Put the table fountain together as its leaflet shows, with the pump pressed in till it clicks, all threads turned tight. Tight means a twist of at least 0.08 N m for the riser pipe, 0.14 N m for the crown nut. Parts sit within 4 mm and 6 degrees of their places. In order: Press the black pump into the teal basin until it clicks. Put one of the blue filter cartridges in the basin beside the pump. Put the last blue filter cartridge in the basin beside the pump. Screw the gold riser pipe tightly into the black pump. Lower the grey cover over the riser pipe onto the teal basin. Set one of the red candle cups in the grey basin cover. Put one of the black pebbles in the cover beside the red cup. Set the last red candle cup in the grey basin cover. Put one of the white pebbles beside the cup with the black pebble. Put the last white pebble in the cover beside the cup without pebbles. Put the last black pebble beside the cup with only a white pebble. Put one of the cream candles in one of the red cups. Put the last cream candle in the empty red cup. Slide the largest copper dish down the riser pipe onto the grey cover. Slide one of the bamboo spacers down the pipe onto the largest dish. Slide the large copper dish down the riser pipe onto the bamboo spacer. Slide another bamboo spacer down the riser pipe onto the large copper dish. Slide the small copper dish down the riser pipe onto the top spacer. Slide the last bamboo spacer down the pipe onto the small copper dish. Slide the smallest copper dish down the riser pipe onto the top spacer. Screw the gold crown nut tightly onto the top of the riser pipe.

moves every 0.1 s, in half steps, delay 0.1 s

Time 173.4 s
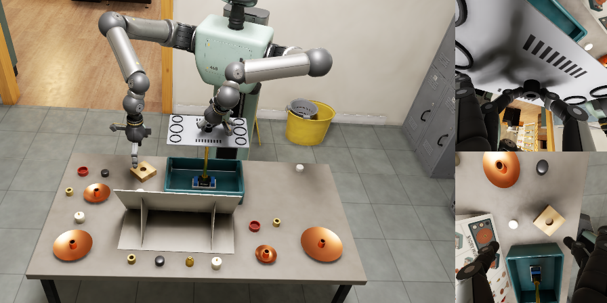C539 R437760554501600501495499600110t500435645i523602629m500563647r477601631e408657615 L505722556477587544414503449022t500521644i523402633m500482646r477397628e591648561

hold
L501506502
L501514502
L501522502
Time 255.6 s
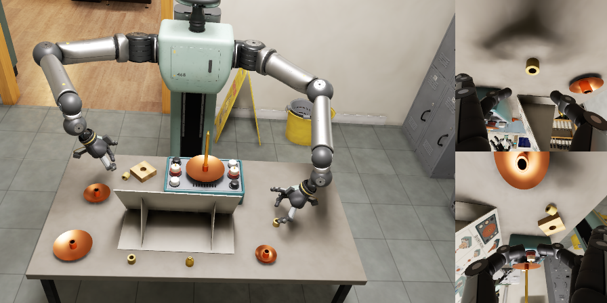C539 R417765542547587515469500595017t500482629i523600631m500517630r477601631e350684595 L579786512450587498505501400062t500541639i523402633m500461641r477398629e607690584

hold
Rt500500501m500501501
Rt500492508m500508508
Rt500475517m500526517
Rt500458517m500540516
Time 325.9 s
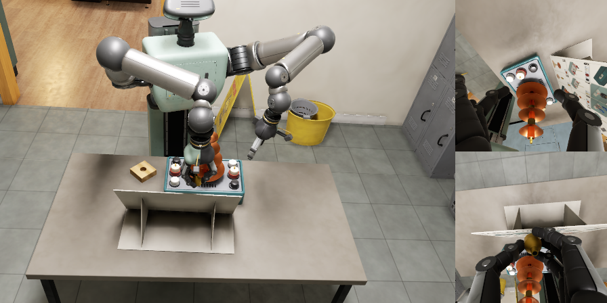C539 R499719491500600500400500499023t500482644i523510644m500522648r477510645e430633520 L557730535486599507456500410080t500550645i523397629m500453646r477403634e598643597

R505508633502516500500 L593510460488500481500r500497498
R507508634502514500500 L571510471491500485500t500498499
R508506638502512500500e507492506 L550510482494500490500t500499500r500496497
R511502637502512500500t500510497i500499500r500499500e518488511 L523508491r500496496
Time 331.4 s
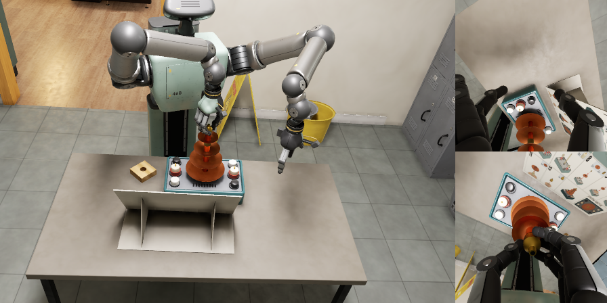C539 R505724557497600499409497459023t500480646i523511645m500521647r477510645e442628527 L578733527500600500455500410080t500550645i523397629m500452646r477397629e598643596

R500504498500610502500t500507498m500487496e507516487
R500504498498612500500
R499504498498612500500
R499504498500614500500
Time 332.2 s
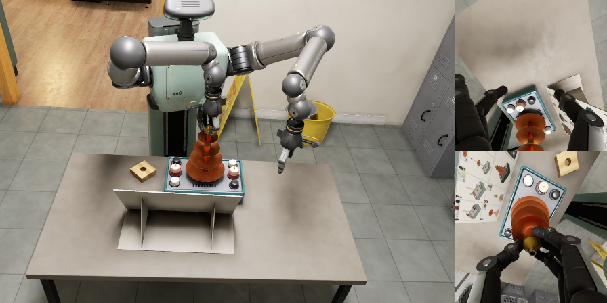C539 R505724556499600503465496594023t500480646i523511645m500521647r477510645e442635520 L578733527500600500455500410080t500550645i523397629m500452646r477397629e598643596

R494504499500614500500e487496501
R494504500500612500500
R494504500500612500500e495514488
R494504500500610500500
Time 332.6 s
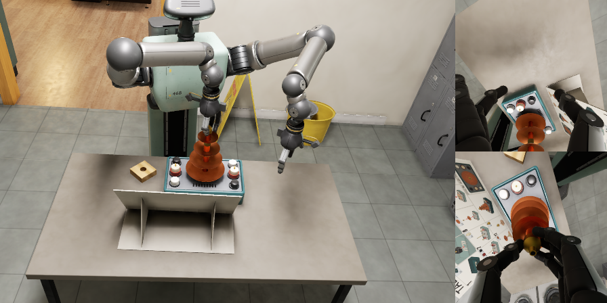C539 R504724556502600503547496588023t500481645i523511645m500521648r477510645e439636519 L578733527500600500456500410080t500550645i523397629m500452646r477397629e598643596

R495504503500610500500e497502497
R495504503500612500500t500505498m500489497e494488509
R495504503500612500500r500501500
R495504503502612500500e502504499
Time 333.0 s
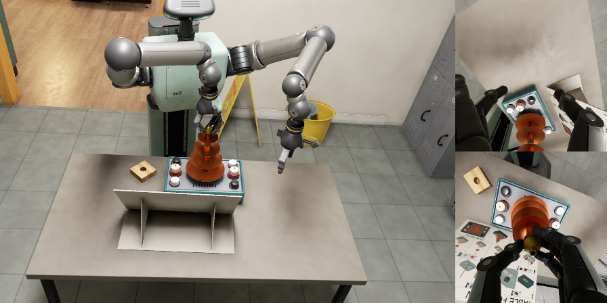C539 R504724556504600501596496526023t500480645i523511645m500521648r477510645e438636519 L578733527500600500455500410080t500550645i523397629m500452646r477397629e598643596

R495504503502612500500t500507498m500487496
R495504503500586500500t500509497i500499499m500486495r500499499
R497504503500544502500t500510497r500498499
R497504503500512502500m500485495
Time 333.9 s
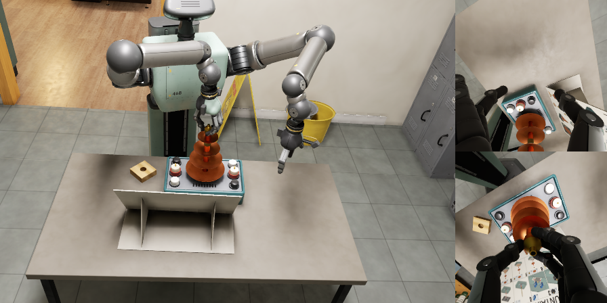C539 R504725557504600500594497467024t500481645i523509644m500522647r477509645e440637518 L578733527500600500455500410080t500550645i523397629m500452646r477397629e598643596

R504506501500494500500t500499500i500502500r500502500
R501504502500470502500t500499500i500502500r500502500
R501502502499428504500t500499500i500502500m500501500r500503500e503488511
R501502502499400504500t500496500i500506501m500505500r500506501
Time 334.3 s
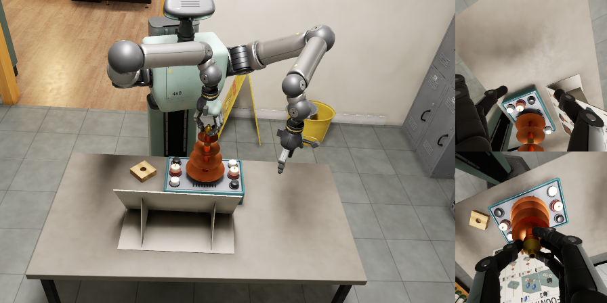C539 R504725557502600500600498494028t500478646i523511644m500523647r477511645e441636519 L578733527500600501456500410080t500550645i523397629m500452646r477397629e598643596

R500500502499392504500t500492499i500512501m500508499r500513501
R498500501500390502500t500488499i500516502m500509499r500516502e501484513
R498502501500390500500t500492499m500505499
R497502503500388500500t500497500i500508501m500501500r500508501
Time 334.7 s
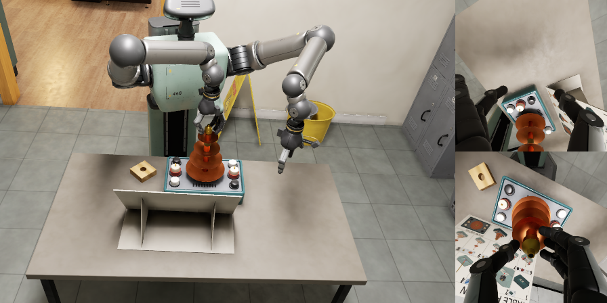C539 R505725557500600501573500569045t500468645i523526646m500531647r477526646e441633522 L578733527500600500455500410080t500550645i523397629m500452646r477397629e598643596

R498502501500390500500m500499500e495484513
R498502501500388500500m500498500
R498502501500390498500t500501500
R497502503500390498500
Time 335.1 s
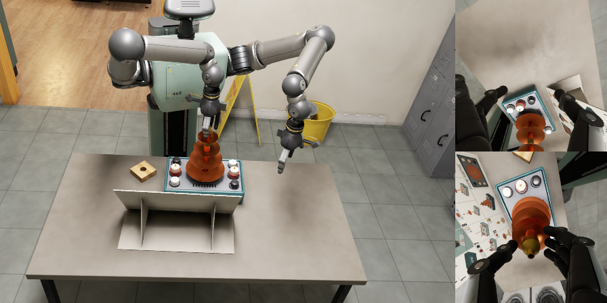C539 R504725557500600501498499600044t500468645i523529646m500530647r477529647e440630524 L578733527500600500455500410080t500550645i523397629m500452646r477397629e598643596

R496502501500390500500e494484515
R498500501498388500500
R498500501498388500500
R498502501500390500500
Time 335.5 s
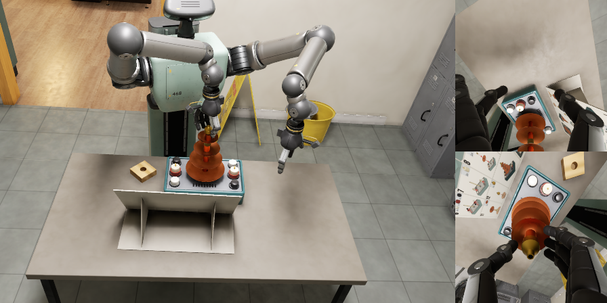C539 R504725557500600500419500558043t500468645i523529646m500530647r477529647e439627527 L578733527500600500456500410080t500550645i523397629m500452646r477397629e598643596

R498502500500390500500e495486513
R498500500500388498500
R498500501500388500500
R500502502500388500500e498486516
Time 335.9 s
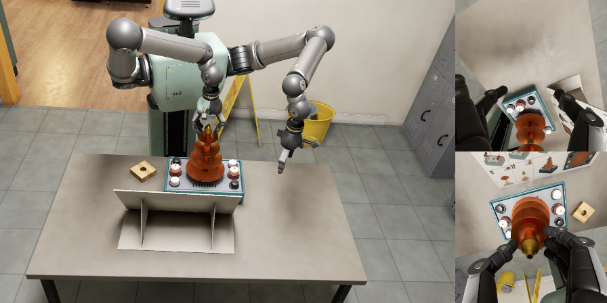C539 R504725557500600500401500489043t500468645i523529646m500530647r477529647e438625529 L578733527500600500455500410080t500550645i523397629m500452646r477397629e598643596

R500502500500390500500
R498500500500390500500
R498500500500388498500e496486516
R500502500500388498500
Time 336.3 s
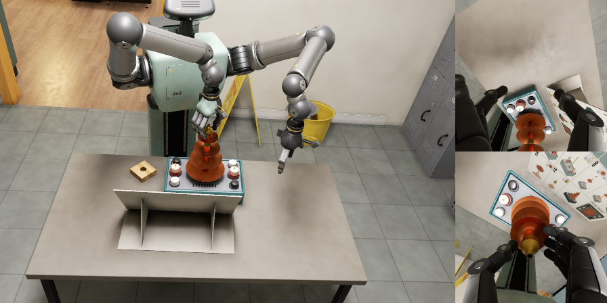C539 R504725556500600500441500419043t500468645i523529646m500530647r477529647e438621533 L578733527500600500455500410080t500550645i523397629m500452646r477397629e598643596

R500502502500390500500
R500502502500388500500e499488518
R500500502500390500500
R500500502500390500500
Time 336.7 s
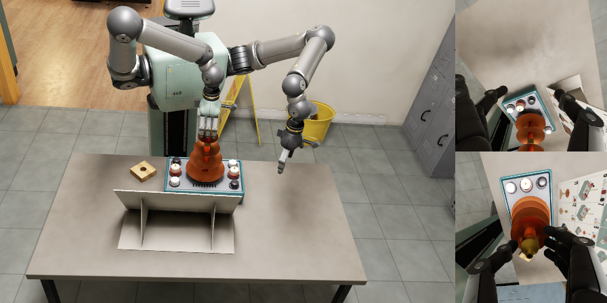C539 R504725557500600500519501402043t500468645i523529646m500530647r477529647e437619537 L578733527500600501456500410080t500550645i523397629m500452646r477397629e598643596

R500502502500388500500e499486520
R498502501500414500500
R498502501500458498500
R498502501500490498500
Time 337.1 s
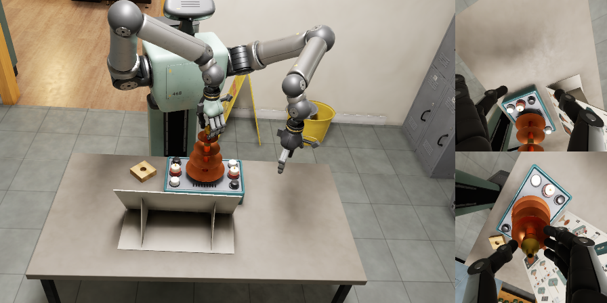C539 R504725557500600500571500430043t500468645i523529646m500530647r477529647e437617540 L578733527500600500455500410080t500550645i523397629m500452646r477397629e598643596

hold
hold
R499500504500502500500t500503500i500497500m500497500r500496500
R497502505500504500500t500507500i500493500m500493500r500493500
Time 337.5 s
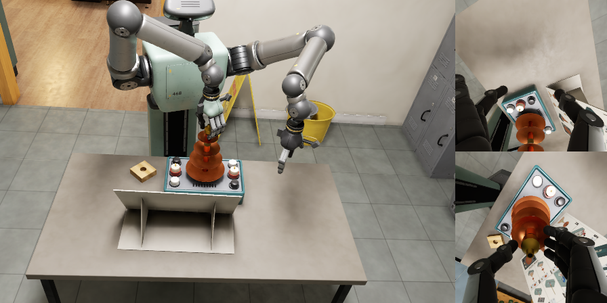C539 R504725557500600501571500430042t500469645i523529646m500529647r477529647e437617540 L578733527500600500455500410080t500550645i523397629m500452646r477397629e598643596

R497502505500506500500t500510500i500490500m500490500r500490500
R497502503500506500500t500512500i500489500m500489500r500489500
R498502501500506500500t500501500i500499500m500499500r500499500
R498502501500512500500t500502498i500501499m500499499r500500499
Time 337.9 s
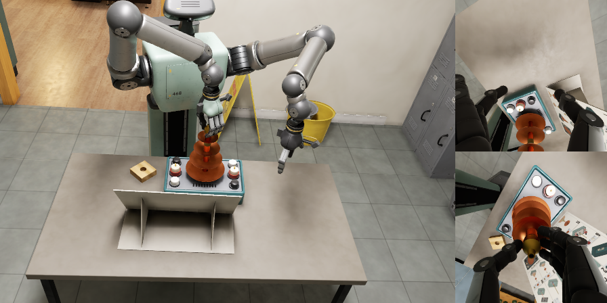C539 R504725557500600501568500427027t500477645i523519647m500522647r477518647e437617539 L578733527500600500455500410080t500550645i523397629m500452646r477397629e598643596

R500502502500546500500t500506497i500500499m500496498r500499499
R500502502500584500500t500511496i500496498m500494498r500496498
R500502502500600500500t500509497e503508486
R500500502500604500500t500509497i500495499m500492498r500495499
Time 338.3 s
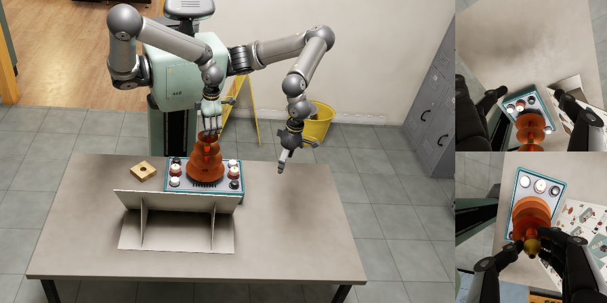C539 R504725557500600501523501403024t500480643i523517645m500522646r477517645e437619537 L578733527500600500455500410080t500550645i523397629m500452646r477397629e598643596

R500500502500604500500
R500502500500604500500t500508498m500491498
R500502500500606500500t500508498i500498500m500490498r500498500e503510488
R498500500500604502500
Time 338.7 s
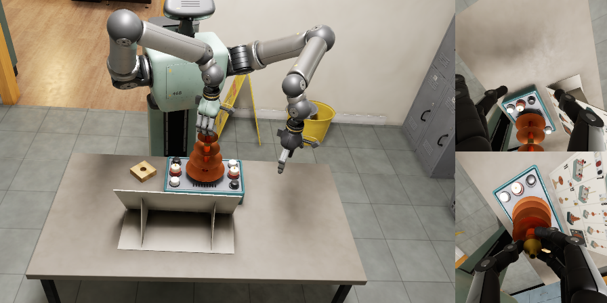C539 R505725557500600501448501415023t500481644i523514644m500522647r477513645e438621533 L578733527500600500456500410080t500550645i523397629m500452646r477397629e598643596

R498502500500604502500t500509497
R498502500500606500500t500510497i500499500m500489497r500498500
R498502500500604500500i500499500e501512488
R498502500500604500500
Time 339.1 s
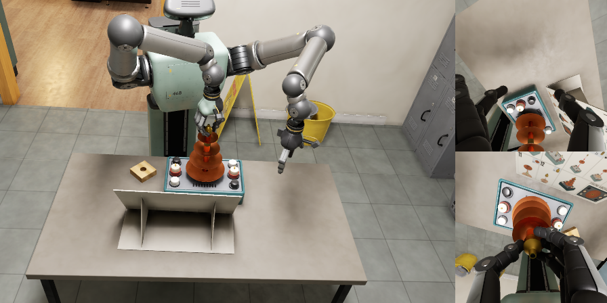C539 R505725557500600501403500476023t500481644i523513644m500522647r477512645e439624530 L578733527500600500456500410080t500550645i523397629m500452646r477397629e598643596

R498502501500604500500i500499500
R496502501500606500500t500510497i500499500m500488497e503512486
R496502499500604500500
R496502501500604500500
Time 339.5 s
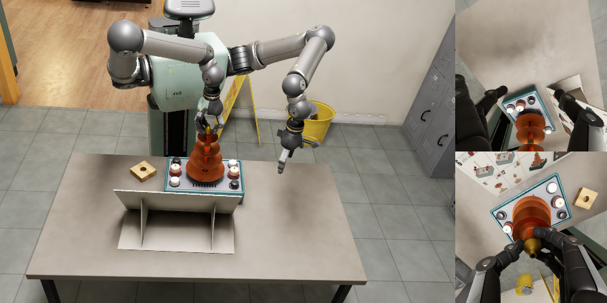C539 R505725556500600501419500559023t500482644i523512644m500522647r477511645e439627527 L578733527500600500455500410080t500550645i523397629m500452646r477397629e598643596

R496502501500604500500e504512491
R496502501500604502500
R497502503500606502500
R497504503500604500500e505512489
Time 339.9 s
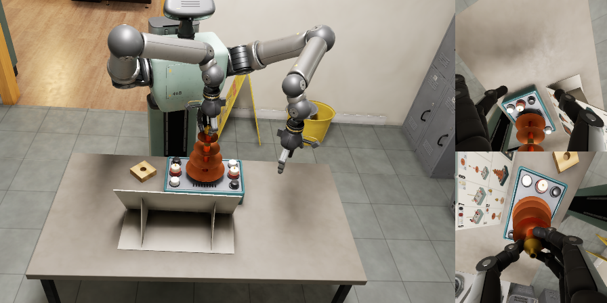C539 R505725556500600500474500597023t500482644i523512644m500522647r477511645e440630524 L578733527500600500455500410080t500550645i523397629m500452646r477397629e598643596

R497502503500604500500
R497502503500604500500
R497504503500604500500e502512490
R497502503500604500500
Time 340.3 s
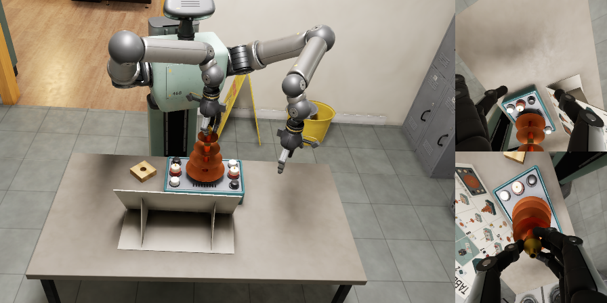C539 R504725556500600501550500587023t500482644i523512644m500522647r477511645e441632522 L578733527500600501455500410080t500550645i523397629m500452646r477397629e598643596

R499502504500604500500
R499504504500606500500
R499502504500606500500e505510495
R499502504500604500500
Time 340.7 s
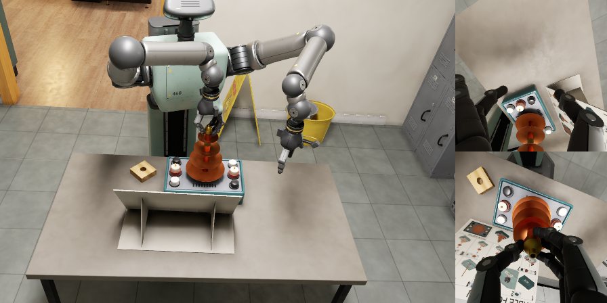C539 R504725557500600501598500518023t500482644i523512644m500522647r477511645e441635520 L578733527500600501455500410080t500550645i523397629m500452646r477397629e598643596

R499502504500602500500
R499502504500598500500
R500504502500562500500i500499500m500487496r500499500e504504499
R500502502500522500500
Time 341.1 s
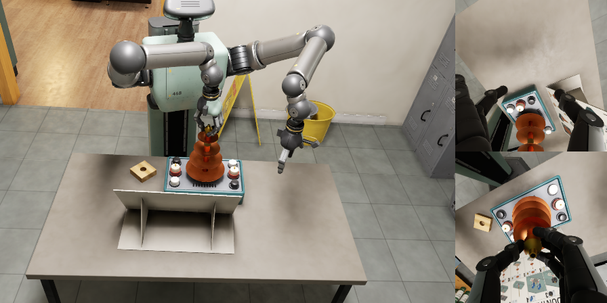C539 R504726557500600501593500464023t500482644i523512644m500522647r477511645e442637519 L578733527500600500455500410080t500550645i523397629m500452646r477397629e598643596

R500502502
hold
Rt500508498m500490497
R500502500498498500500t500503499m500497499
R502502500498496500500t500499500i500501500m500501500r500501500
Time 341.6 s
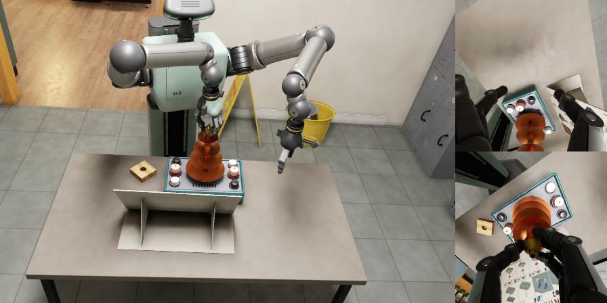C539 R504725557500600501593500462023t500481644i523511644m500522647r477510645e442637519 L578733527500600500455500410080t500550645i523397629m500452646r477397629e598643596

R502502500500494500500
R502502500500486500500i500502500m500501500r500502500
R502502500500454500500t500500499i500502500m500501500r500502500
R501502502500418500500t500498499i500504500m500503500r500504500
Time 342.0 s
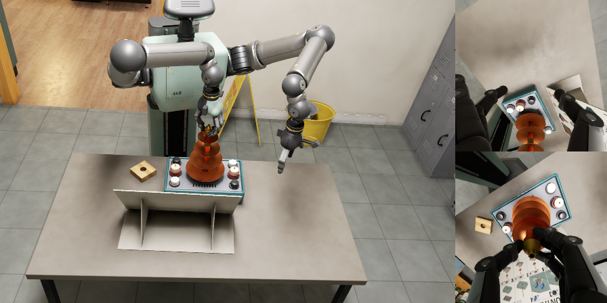C539 R504725557500600500596500472027t500479645i523512644m500523647r477511645e443636519 L578733527500600500455500410080t500550645i523397629m500452646r477397629e598643596

R500502502500400500500t500494500i500510501m500506500r500510501
R500502502500394500500t500490500i500514502m500508500r500515502e495484511
R498502501500394500500t500489500i500513502r500514502
R497500503498394500500t500495500m500502499r500509501
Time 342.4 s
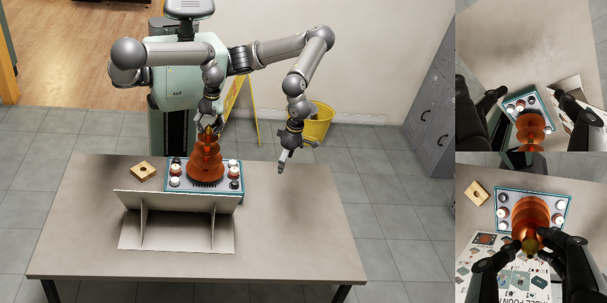C539 R505726557500600500590500544040t500472645i523523646m500530647r477523646e442634521 L578733527500600501455500410080t500550645i523397629m500452646r477397629e598643596

R497500503500396500500m500499499
R498502501500398500500t500501500i500502500r500502500e493486511
R498502501500394500500
R498502501500394500500
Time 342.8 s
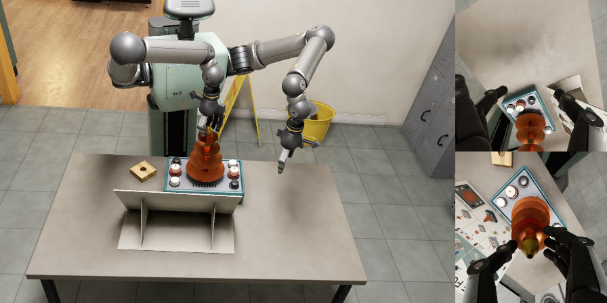C539 R505726557500600500533500594044t500468645i523529647m500530647r477529647e441631524 L578733527500600501455500410080t500550645i523397629m500452646r477397629e598643596

R498500501500398498500e493488511
R498500501500398498500
R496502501500396500500
R498502501500394500500e497486512
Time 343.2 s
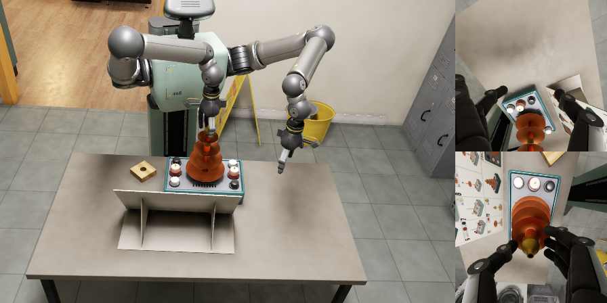C539 R504725557500600501458500591044t500468645i523529646m500530647r477529647e440629525 L578733527500600500455500410080t500550645i523397629m500452646r477397629e598643596

R498502501500394500500
R498502501500396500500
R498502500500396500500e495488513
R498500500500396498500
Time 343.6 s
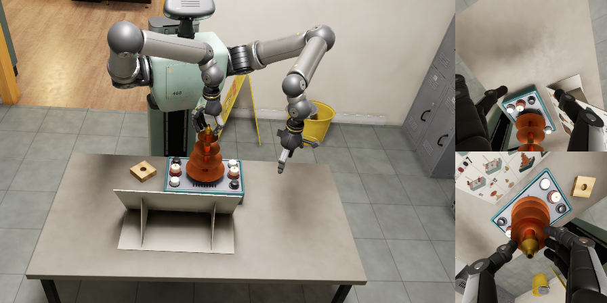C539 R504726557500600501406499535044t500468645i523529646m500530647r477529647e439626528 L578733527500600500456500410080t500550645i523397629m500452646r477397629e598643596

R498500501500396498500
R498502500500396500500e498486516
R500502500500396500500
R500500502499396498500
